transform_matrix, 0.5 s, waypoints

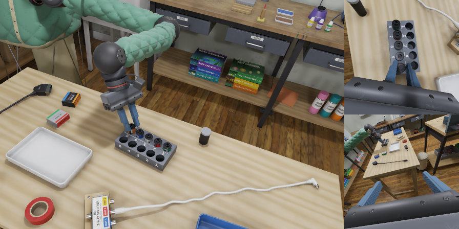R 781 -39 217, 12 87 -47, 99 -16 -5, 110. L 671 797 62, 26 39 -89, 83 -56 0, 24. Camera 1187 972 634, -72 -8 -69, -20 97 10
right matrix: 0.113 0.987 0.116 0.781 0.462 -0.155 0.873 -0.039 0.880 -0.046 -0.473 0.217; gripper: 0.110
left matrix: 0.497 0.827 0.261 0.671 0.732 -0.562 0.385 0.797 0.465 -0.001 -0.885 0.062; gripper: 0.024

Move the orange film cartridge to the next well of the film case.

right matrix: 0.113 0.987 0.116 0.781 0.461 -0.156 0.874 -0.039 0.880 -0.045 -0.473 0.217
left matrix: 0.497 0.827 0.262 0.672 0.732 -0.562 0.385 0.797 0.465 0.000 -0.885 0.053; gripper: 0.014
